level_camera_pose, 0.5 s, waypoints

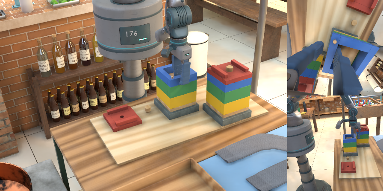R 99 702 1275, 0 100 1, -43 -1 90, 34. Camera 879, -3 52 85, 100 5 0
R525676569500600501457499590034

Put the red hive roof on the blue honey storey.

R521661568
